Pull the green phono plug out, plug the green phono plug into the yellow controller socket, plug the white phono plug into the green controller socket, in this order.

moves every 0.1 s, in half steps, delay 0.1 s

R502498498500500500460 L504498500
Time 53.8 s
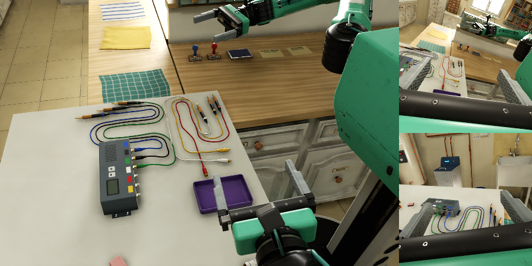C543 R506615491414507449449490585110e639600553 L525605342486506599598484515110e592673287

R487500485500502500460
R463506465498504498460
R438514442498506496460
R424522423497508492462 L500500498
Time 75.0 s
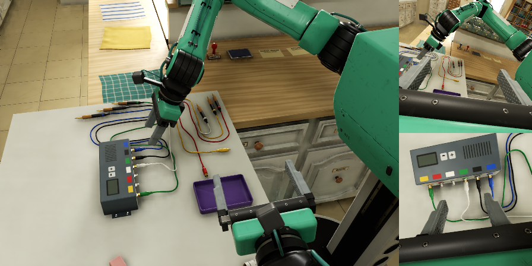C543 R471655414457590490476500597060e519583507 L525605342486506599598484515110e592673287

hold
hold
R502498500
hold
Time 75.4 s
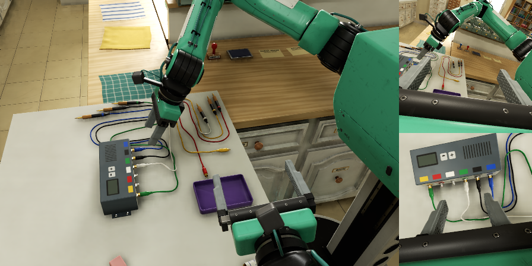C543 R471655414457590490476500597060e519583507 L525605342486506599598484515110e592673287

hold
hold
hold
hold
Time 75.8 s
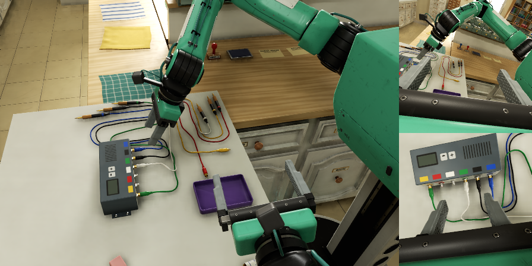C543 R471655414457590490476500597060e519583507 L525605342486506599598484515110e592673286

done
